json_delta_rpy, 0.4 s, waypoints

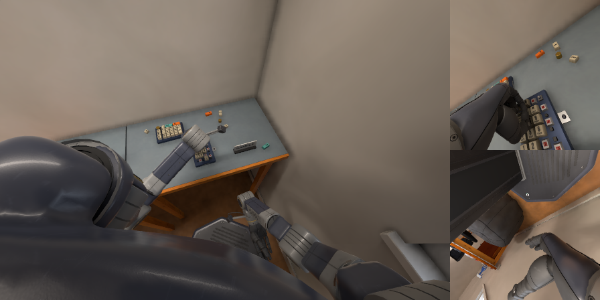R 108 -149 656, -73 -62 27, -19 -19 -96, 96, tips 15 -12 123, 21 106 124, 4 106 125, -13 107 122, -28 104 102. L 423 277 830, 0 0 -100, -70 -71 -1, 0, tips 17 -40 107, 19 -52 108, 7 -44 74, -10 -40 66, -21 -39 59. Base. Camera 96 24 1438, 49 18 -86, 34 -94 0

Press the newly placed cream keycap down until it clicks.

{"right": {"position": {"x": -0.8, "y": -0.6, "z": 0.1}, "rotation": {"roll": 0.4, "pitch": -0.2, "yaw": 0.3}}, "left": {"position": {"x": -1.6, "y": -0.7, "z": -22.3}, "rotation": {"roll": 0.0, "pitch": 0.3, "yaw": 0.0}, "grip": 0.01, "thumb": {"thumb_x": 1.0, "thumb_y": -3.5, "thumb_z": -2.7}, "index": {"index_x": 1.1, "index_y": 5.1, "index_z": -2.5}, "middle": {"middle_x": 0.0, "middle_y": 0.0, "middle_z": -3.0}, "ring": {"ring_x": 0.0, "ring_y": 0.0, "ring_z": -3.0}, "little": {"little_x": 0.5, "little_y": 0.0, "little_z": -3.1}}}
